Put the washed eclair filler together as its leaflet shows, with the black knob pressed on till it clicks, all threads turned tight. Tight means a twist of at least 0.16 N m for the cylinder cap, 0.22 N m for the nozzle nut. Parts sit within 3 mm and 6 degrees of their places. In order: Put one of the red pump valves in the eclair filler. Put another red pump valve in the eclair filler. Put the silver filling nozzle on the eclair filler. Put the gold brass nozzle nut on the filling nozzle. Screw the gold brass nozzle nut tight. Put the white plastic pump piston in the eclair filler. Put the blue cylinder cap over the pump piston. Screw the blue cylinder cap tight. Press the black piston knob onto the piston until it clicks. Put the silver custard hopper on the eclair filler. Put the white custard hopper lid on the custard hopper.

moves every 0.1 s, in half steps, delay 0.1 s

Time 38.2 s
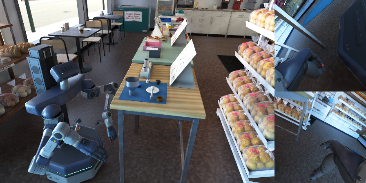C529 R447699433523596514595481474096t515488623i521606624m504606625r487607622l472604602e366719431 L446805570508600503466500594002t516466624i516442626m507456568r490459560l478459554e444715660

R498450499e503454499 L500450500e503452499
R498448499e504452497 L500448500e504450500
R499458502e501460498 L498458499e503460499
R499462502e500464500 L498464499e501466498
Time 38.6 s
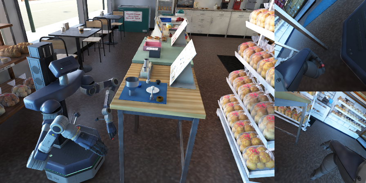C529 R447689433523596514595481474096t515488623i521606624m504606625r487607622l472604602e366710431 L446794570508600503466500594002t516466624i516442626m507456568r490459560l478459554e444704660

R499462502e500464500 L499464502e500464500
R499462502e500464500 L499464502e500464500
R500466500e500466500 L500466500e500466500
R498466499e499466502 L500466500e501466498
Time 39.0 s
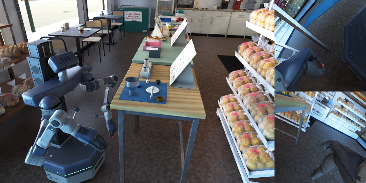C529 R447681433523596514595481474096t515488623i521606624m504606625r487607622l472604602e366701431 L446786570508600503466500594002t516466624i516442626m507456568r490459560l478459554e444696660

R497460501e500462500 L500460500e501462498
R499458502e502462501 L497460501e501462498
R499458502e502460501 L499458502e500460500
R499460502e500460500 L500460500e501460498
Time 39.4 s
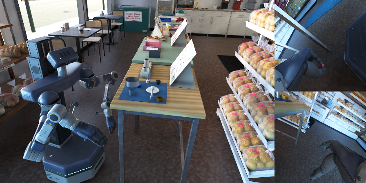C529 R447673433523596514595481474096t515488623i521606624m504606625r487607622l472604602e366693431 L446778570508600503466500594002t516466624i516442626m507456568r490459560l478459554e444688660

R497460501e500460500 L500460500e501462498
R498460499e500462500 L500462500e501462498
R500460500e500462500 L499460502e500462500
R499462502e500464500 L497464501e501464498
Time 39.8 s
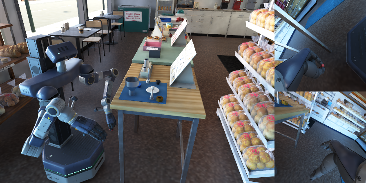C529 R447664433523596514595481474096t515488623i521606624m504606625r487607622l472604602e366685431 L446769570508600503466500594002t516466624i516442626m507456568r490459560l478459554e444680660

R499462502e502464501 L500464500e501464498
R497458501e502460501 L500458500e501460498
R499456502e500458500 L500456500e501458498
R499454502e500456500 L499456502e503456499
